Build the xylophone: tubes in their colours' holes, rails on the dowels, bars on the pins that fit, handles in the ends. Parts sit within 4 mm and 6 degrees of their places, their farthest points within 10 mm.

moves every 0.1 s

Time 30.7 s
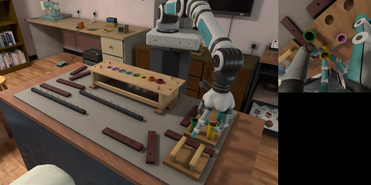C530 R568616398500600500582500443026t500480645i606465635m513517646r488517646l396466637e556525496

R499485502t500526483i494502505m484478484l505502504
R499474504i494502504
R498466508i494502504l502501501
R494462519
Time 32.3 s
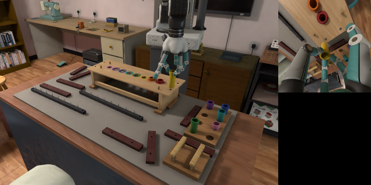C530 R534584452500600499582499443026t500480645i590471644m513517646r488517646l404469643e542468539

R467494543
R468494543m483479483r517481485
R467494543
R466496543
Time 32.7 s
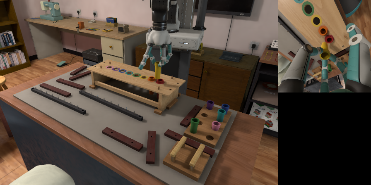C530 R520582470500600499582499443026t500480645i590471644m513517646r488517646l404469643e539462553

R467499542
R472505536
R478512528
R487515516
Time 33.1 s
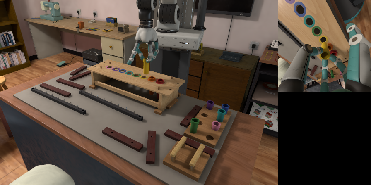C530 R508584485501600499582499443026t500480645i590471644m513517646r488517646l404469643e537460561

R495513506
R499507502
hold
hold
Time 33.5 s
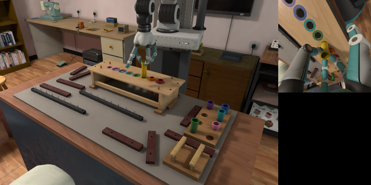C530 R506588487500600500582500443026t500480645i590471644m513517646r488517646l404469643e536460559

R500499501
hold
hold
hold
R500500501
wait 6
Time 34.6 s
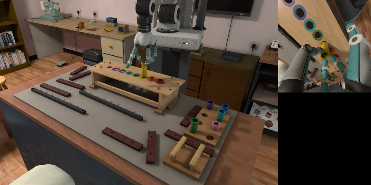C530 R506589487500600500582500443026t500480645i590471644m513517646r488517646l404469643e536460559

R499502501
R499506500
R499507500
R499506501
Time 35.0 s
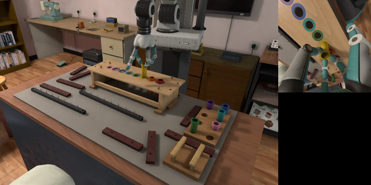C530 R506591486500600500582500443026t500480645i590471644m513517646r488517646l404469643e535461557

hold
hold
R500499501
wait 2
Rt501525484m482479483
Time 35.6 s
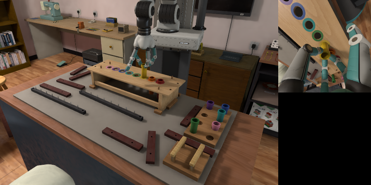C530 R506592486500600500582500443026t500480645i590471644m513517646r488517646l404469643e535461557

hold
hold
R500504502
R500510502
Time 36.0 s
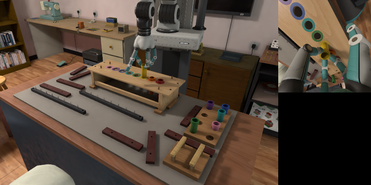C530 R506593487500600500582500443026t500480645i590471644m512518646r488517646l404469643e535461556

R499518501
R499523501
R499524501
R500521501
